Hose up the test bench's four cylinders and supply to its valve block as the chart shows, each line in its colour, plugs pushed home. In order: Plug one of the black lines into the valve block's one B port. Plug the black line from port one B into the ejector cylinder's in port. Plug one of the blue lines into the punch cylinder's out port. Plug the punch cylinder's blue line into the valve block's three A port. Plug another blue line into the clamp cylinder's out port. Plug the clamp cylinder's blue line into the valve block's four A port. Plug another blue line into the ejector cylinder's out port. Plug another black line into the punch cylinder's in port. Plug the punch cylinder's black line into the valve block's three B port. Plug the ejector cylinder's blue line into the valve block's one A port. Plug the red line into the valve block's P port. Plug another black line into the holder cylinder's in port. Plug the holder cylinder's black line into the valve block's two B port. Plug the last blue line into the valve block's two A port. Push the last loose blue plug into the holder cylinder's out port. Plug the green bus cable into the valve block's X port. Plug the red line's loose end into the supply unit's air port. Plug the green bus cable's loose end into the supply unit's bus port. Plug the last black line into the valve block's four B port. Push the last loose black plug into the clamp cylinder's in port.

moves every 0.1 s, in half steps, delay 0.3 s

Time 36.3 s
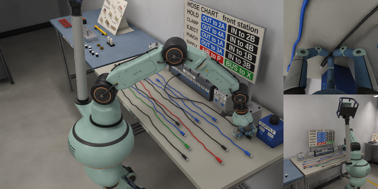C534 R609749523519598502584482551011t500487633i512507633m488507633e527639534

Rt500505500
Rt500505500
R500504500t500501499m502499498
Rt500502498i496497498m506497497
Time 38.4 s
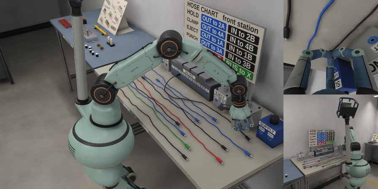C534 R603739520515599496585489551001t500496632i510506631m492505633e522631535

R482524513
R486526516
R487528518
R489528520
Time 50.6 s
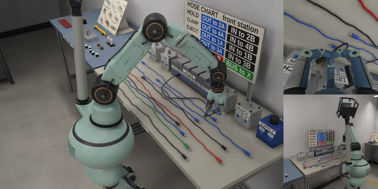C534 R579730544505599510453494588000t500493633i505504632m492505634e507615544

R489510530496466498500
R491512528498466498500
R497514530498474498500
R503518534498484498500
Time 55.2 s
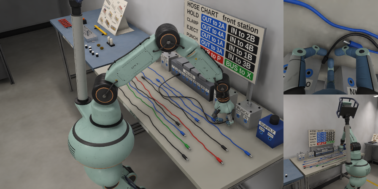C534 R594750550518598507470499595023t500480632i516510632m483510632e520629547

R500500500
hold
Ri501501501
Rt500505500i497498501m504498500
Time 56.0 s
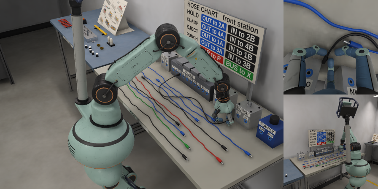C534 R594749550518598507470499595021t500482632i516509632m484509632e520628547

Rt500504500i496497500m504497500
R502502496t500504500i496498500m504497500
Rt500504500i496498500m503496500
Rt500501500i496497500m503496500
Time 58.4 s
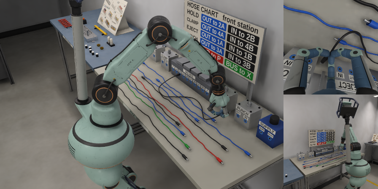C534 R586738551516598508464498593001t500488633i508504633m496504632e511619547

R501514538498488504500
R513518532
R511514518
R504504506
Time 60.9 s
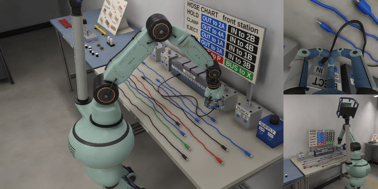C534 R583741567513599508450500587000t500489633i507504632m497503632e511620555

R502498500504500490500t500511492i486493488m513491488
R506498502511500480500t500512492i485492488
R506496502515498474500m514491487
R508498504513498474500t500513491i484491486m515490486
R514500504509500482500t500515489i481490483m518488483
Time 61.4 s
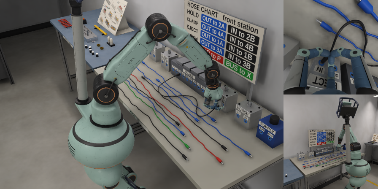C534 R583740567518598510450500586000t500489633i507504632m497503632e511619555

R518500507t500517487i479488479m520487479
R520500509t500519484i476487475m522485474
R524500511t500521482i474486472m524484471
R526500513t500522480i473485468m526483467
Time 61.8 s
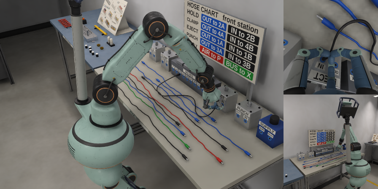C534 R584740568532593518449500586000t500489633i507504632m497504632e508616553

R522500513m526483468
R524500511
R522500511
R514500506i473485469
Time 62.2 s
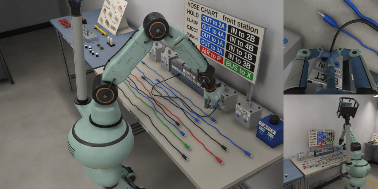C534 R586740568531593518449500586000t500490632i507503632m497504632e509617553

R504500502
R496500498
R490500496
R492500498t500522480
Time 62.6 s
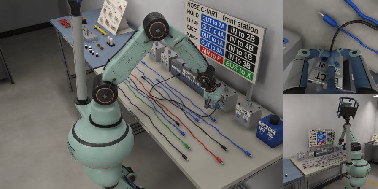C534 R586740568532593518450500586000t500490632i507503632m497504632e509617553

Rm526483467
Ri472485468
hold
hold
Rt500518484i477488475m521486475
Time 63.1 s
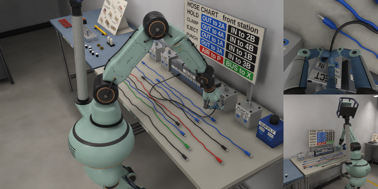C534 R585740568532593518449501586000t500490632i507503632m497504632e508616553

R496500500t500505494i492496491m505495491
R494498498t500493499i507505499m489504499
R492496498t500490500i510507500m485506500
R488478492t500490501i512508502m485507502
R487454484t500495501i507504502m492504502
R493452472498510502500i502501501m498501501
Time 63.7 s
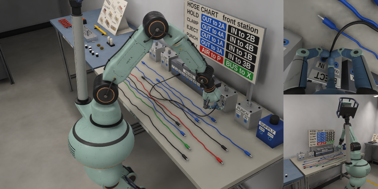C534 R584740567532593518449501586006t500486631i509505630m493505630e508616552

R501466462498524504500t500501500
R509482452500532504500
R516492446500534506500
R518498445498534506500
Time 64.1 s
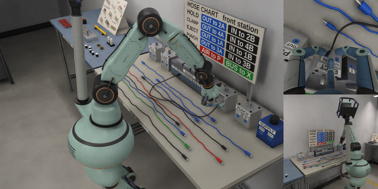C534 R582732564532593517452501588025t500479632i518510633m482510632e502611551

R520498443498536506500
R520498443498536506500
R520498443498536504500
R520498445500536504500
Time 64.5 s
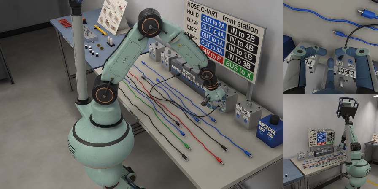C534 R586730550531595507479500598024t500480632i517510633m483510633e502611548

R520498443500536506500
R518498443500536506500
R520498443500536506500
R520498445502536504500
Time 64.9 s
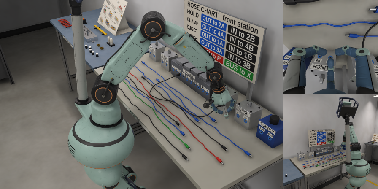C534 R590729537528596499507499600024t500480632i517510633m483510633e505613545

R520500443502536504500
R520498443502536504500
R520500443502536504500
R520500443502536504500
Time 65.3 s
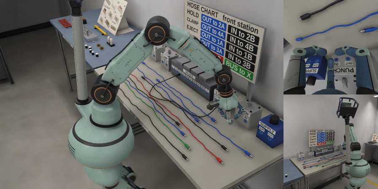C534 R594729524523597493534499594024t500480632i517510633m483510633e509617541

R520498443502534504500
R520500443504534504500
R520500443504536504500
R520500441504536502500
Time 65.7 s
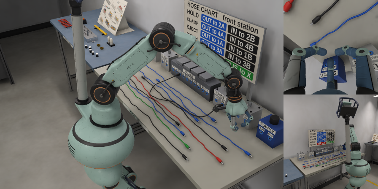C534 R598728511517598489558499581024t500480632i517510633m483510633e514622535

R520500443504534502500
R516500450502530502500
R513500462502524502500
R509500478502514500500
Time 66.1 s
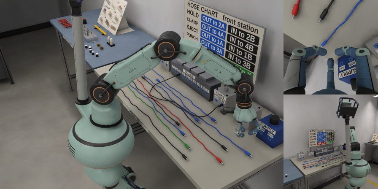C534 R602728500512599489576498565024t500480632i517510633m483510633e519630529

hold
hold
R496520510498500500500
R492544516
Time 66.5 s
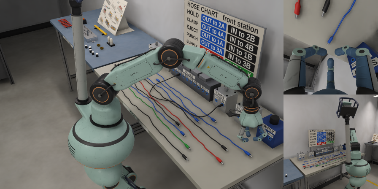C534 R605728492508599489587498550024t500480632i517510633m483510633e523636524

R489558522500502500500
R487562524
R490554516
R496542508
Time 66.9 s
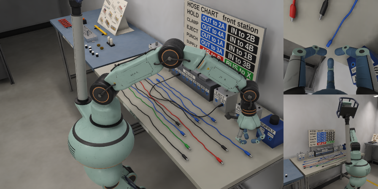C534 R604735494508599488587499550024t500480632i517510633m483510633e523636525

R498534504
R500530502
R500518500
R500506500
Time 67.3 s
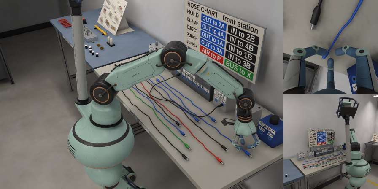C534 R602746497508599489587498549024t500480632i517510633m483510633e525639526

hold
hold
hold
R500504500
R500508500500502500500
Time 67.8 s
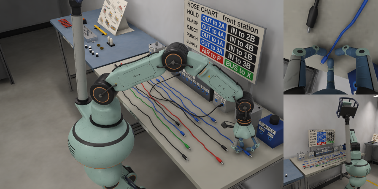C534 R602749497508599489587498549024t500480632i517510633m483510633e526641525

R500510500
R500500500500500500500
hold
hold
hold
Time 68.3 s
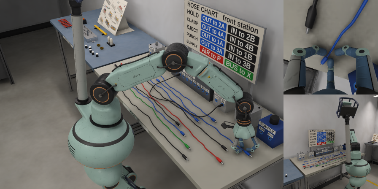C534 R602750497508599489587498548023t500480632i517510632m483510633e527642525

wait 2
R502500498t500505500i496498500m504498500
R502502496
Rt500504500i496497500m504498500
R498502498t500504500i496497500m504498500
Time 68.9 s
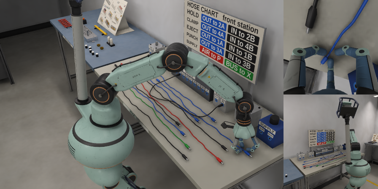C534 R602750497508599489587498549023t500480632i517510633m483510633e527642525

Rt500504500i496498500m504498500
R498502498t500504500i496498500m504497500
Rt500504500i496498500m504497500
Rt500505500i496497500m504497500
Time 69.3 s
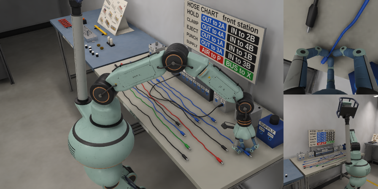C534 R602750496508599489587498549011t500486632i512507632m488507633e527642525

Rt500505500i496497500m505497500
Rt500500499i500499499m505496499
R500504500m506496499
R500500500m506496498
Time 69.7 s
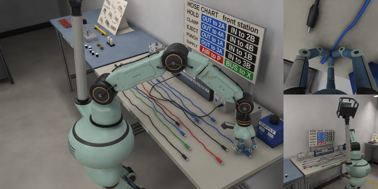C534 R602750496508599489587498549005t500489634i509506633m491506634e527642525

R500480500t500502499m501498499
R502460502t500504498i496498498m504497496
R504450502t500505497i496497497m504497495
R504456502
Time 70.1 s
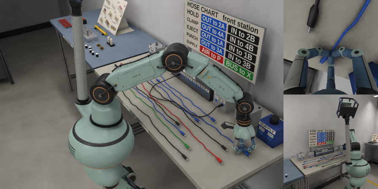C534 R602749496508599489587498549004t500487634i509506633m495504634e527642525

R504472502
hold
R500500500
hold
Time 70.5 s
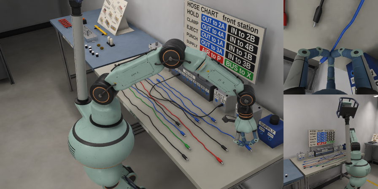C534 R603740497508599489587498549002t500488633i508505632m495504633e524637526

R500500500500498500500t500506496i494496496m507495494
R498494506500490500500t500513491i485491488m515490486
R496488514500482500500t500520483i477486476m523485473
R495482520500474500500t500523479i474485470m526483466
R495478524500466500500t500523479m526484466
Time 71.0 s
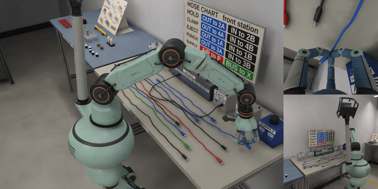C534 R603739497508599489587498549002t500489633i508505632m495504633e524637526

R491478526500464500500m526484468
R491480528500462500500
R491484528500462500500
R491486526500464500500i474485471
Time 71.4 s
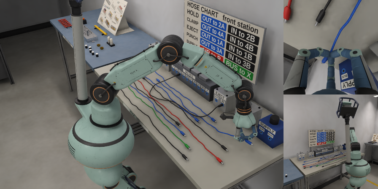C534 R602736501510599490576498565000t500490633i507504631m497503632e522633528

R491486526500464500500
R491490526500462500500t500523479
R491492526500462500500
R491494526500464500500t500522481i475486473m525484470
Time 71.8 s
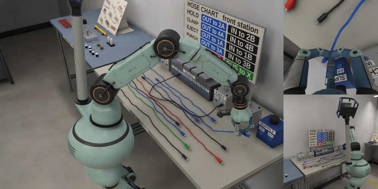C534 R600732507513599493555499584000t500490633i507504631m497503632e518628531

R489496526500464500500t500520483i477487476m524485473
R489498526500464500500t500518486i480488481m521487478
R489502526500462500500t500514489i484491486m517489484
R489504526500462500500t500513491i486492489m515490487
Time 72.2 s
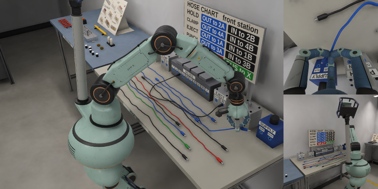C534 R598730513515599497528499596000t500490633i507504631m496504632e516624533

R489504526500464500500t500513490i485491487m515489485
R489506528500464500500t500514489m516489484
R487510528500462500500t500515489i484490485m517489483
R487512528500462500500m517488483
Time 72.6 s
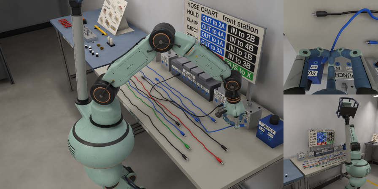C534 R595730519515599501500499600000t500490634i507504632m496504633e514622535

R487510530500464500500t500516487i482489483m519487480
R487510530500464500500t500517487i481489482
R491512528500462500500t500517486i481489481m520487479
R493514528500464500500t500518486m520487478
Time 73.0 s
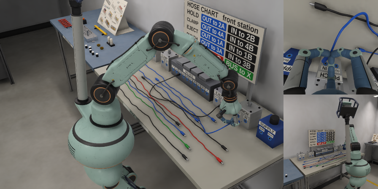C534 R593732525515599505471500596000t500490634i507504632m496504633e513621536

R497514528500472500500i480488481m521486478
R503516530500480500500
R511520532502490500500
R517522531i480488480
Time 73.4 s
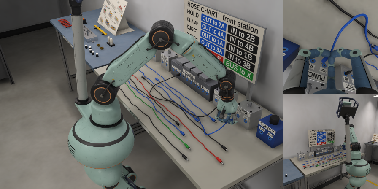C534 R590735531513599508446500584000t500490634i507504632m496504633e514621538

R511514518500500500500
R504504506
hold
hold
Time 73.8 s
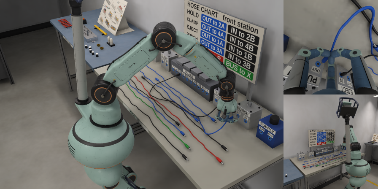C534 R592739538512599510438500579000t500490634i507504633m496504633e517624541

hold
R502502500500506498500
R502502502502510496500
R504504504504514496500
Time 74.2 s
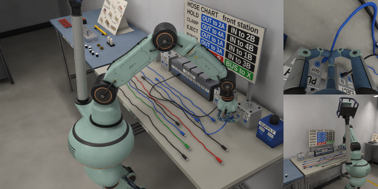C534 R593739539512599510438500579000t500490634i507504633m496504633e517625541

R504504504504518496500
R502504504502516494500
R502502502500512496500
R502502502500506498500
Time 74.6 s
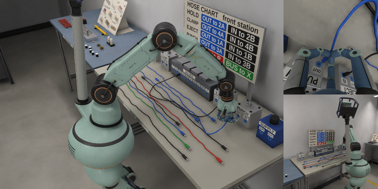C534 R594740539515598510444500583000t500490634i507504633m496504633e517625541

hold
R500500500
hold
hold
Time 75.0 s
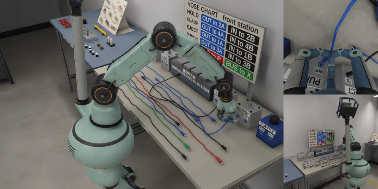C534 R594740540518598510451501587000t500490634i507504633m496504633e516624542

R502496500502502500500
R504492500502502498500
R506494500
R506500504
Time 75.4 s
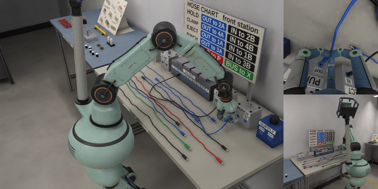C534 R594740540518598510452500587000t500490634i507504633m496504633e516624542

R508504506
R508506506
R508502506
R510498504t500517486i481489481m520487479
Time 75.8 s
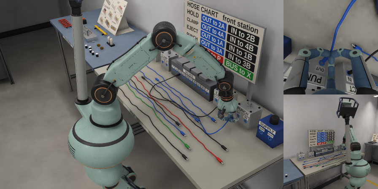C534 R596740541519598510452500588000t500490634i507504633m496504633e516624542

R510498504t500515489i484490485m517488483
R512498506t500517486i481489481m520487479
R500500500t500520483i478487477m523485474
Rt500521482i477486475m524484472
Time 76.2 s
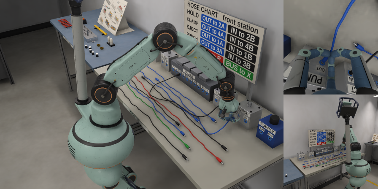C534 R597740541519598510452500588000t500490634i507504633m496504633e517625542

hold
hold
hold
hold
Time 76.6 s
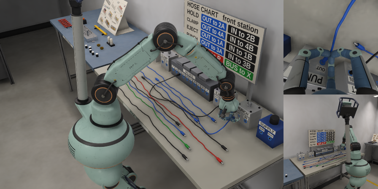C534 R597740542519598510452500588000t500490634i507504632m496504633e517625542

Rt500519484i479487478m522486476
Rt500516488i483490484m518488482
R500498500t500513490i486491487m515489485
R502498502504500494500
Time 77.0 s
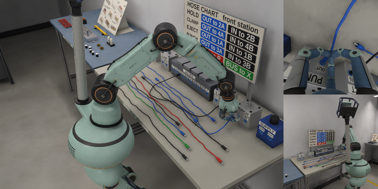C534 R597740542519598510452500588000t500490634i507504632m496504633e517625542

R504500504506502486500
R508500504509502482500
R510500504509500482500t500516488i483490484m518488482
R514500506506500488500t500518485i480488480m520486478
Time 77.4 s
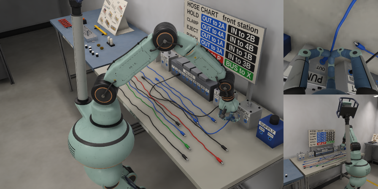C534 R597740542522597512452500588000t500490634i507504633m496504633e517625542

R520500509t500520483i478487477m523485474
R524500511t500522481i476485473m525484470
R526500513500500498500t500523479i474484470m526483467
R526502513t500524478i473484468m527482465
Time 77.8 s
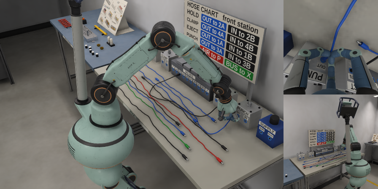C534 R598740543531593517453500588000t500490634i507504633m496504633e515623541

R528502513
R528502513
hold
R520502509
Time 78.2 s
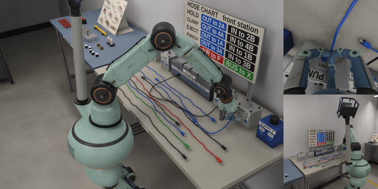C534 R600740543532593518453499588000t500491633i507504632m497504632e516624541

R510502504
R502502500
R496502496
R496502498
